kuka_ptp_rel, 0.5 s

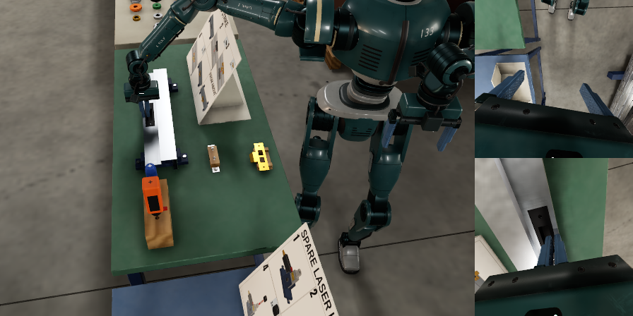R joints 62 110 -123 64 -45 46 -83, 32 -743 59, 0 -1 -100, 25 -97 1, 5. L joints 114 11 -91 81 113 -97 72, 442 -9 394, 0 0 -100, 0 100 0, 110. Torso joints 476. Base. Camera 1143 -354 1070, -68 -4 -74, -8 100 2

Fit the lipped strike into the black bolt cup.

R: PTP_REL {A1 -2.47, A2 1.24, A3 3.82, A4 2.02, A5 -1.82, A6 0.67, A7 1.85}
R: GRIP(20.2)
